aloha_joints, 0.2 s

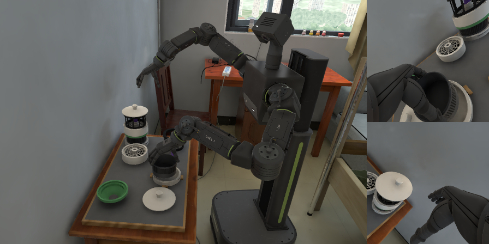R joints 129 34 -124 94 -91 57 -119, 601 -149 284, 0 0 -100, 100 0 0, 81, tips 13 -10 103, 18 89 104, 3 90 105, -11 90 102, -24 88 86. L joints 56 59 -60 113 49 -68 48, 539 236 108, 1 -4 -100, -100 8 -1, 81, tips 13 15 101, 18 -91 103, 3 -90 105, -11 -87 102, -24 -82 89. Torso joints 620. Base. Camera 572 1109 742, -11 -88 -46, -99 10 3
[0.981, 1.037, -1.046, 1.973, 0.863, -1.187, 0.835, 1.00, 0.013, 0.015, 0.101, 0.018, -0.091, 0.103, 0.003, -0.090, 0.105, -0.011, -0.087, 0.102, -0.024, -0.082, 0.089, 2.248, 0.588, -2.161, 1.647, -1.588, 0.998, -2.085, 1.00, 0.013, -0.010, 0.103, 0.018, 0.089, 0.104, 0.003, 0.090, 0.105, -0.011, 0.090, 0.102, -0.024, 0.088, 0.086, 0.620, 0.000, 0.000, 0.000]

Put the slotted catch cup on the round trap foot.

[0.957, 1.052, -1.048, 2.009, 0.851, -1.182, 0.862, 0.97, 0.012, -0.007, 0.105, 0.017, -0.073, 0.108, 0.003, -0.080, 0.107, -0.011, -0.082, 0.102, -0.024, -0.082, 0.089, 2.247, 0.588, -2.161, 1.647, -1.589, 0.998, -2.085, 1.00, 0.013, -0.010, 0.103, 0.018, 0.089, 0.104, 0.003, 0.090, 0.105, -0.011, 0.090, 0.102, -0.024, 0.088, 0.086, 0.620, 0.000, 0.000, 0.000]
